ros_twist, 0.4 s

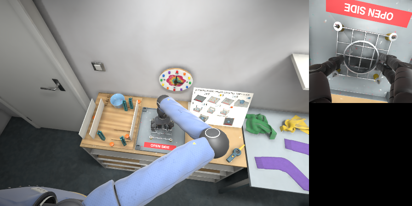R 695 -488 47, 0 -1 -100, -10 99 -1, 95, tips 0 -58 177, 15 60 178, -15 57 178. Base. Camera 131 -499 1312, 52 6 -85, 11 -99 0

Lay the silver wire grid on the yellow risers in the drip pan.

twist: {linear: {x: 0.001, y: 0.000, z: -0.001}, angular: {x: 0.00, y: 0.00, z: 0.00}}
gripper: {position: 0.102}
thumb: {thumb_x: 0.000, thumb_y: -0.049, thumb_z: 0.001}
index: {index_x: 0.000, index_y: 0.035, index_z: 0.000}
middle: {middle_x: 0.000, middle_y: 0.037, middle_z: 0.000}
cmd_vel: {linear: {x: 0.000, y: 0.000}, angular: {z: 0.000}}
